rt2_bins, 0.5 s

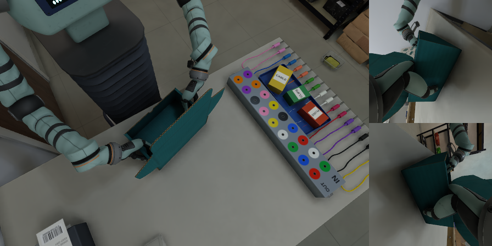R 458 -127 24, 50 12 -86, -7 99 10, 4, tips 12 31 104, 17 46 104, 3 48 104. L 437 103 26, 51 -12 -85, -10 98 -20, 5, tips 12 -31 103, 17 -48 104, 4 -50 104. Base. Camera 638 -114 697, -26 22 -94, 66 75 0

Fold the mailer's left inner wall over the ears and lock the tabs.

0 128 127 140 128 129 125 255 128 128 128 128 128 128 128 128 128 132 127 141 129 129 124 255 128 128 128 128 128 128 128 128 128 128 128 128
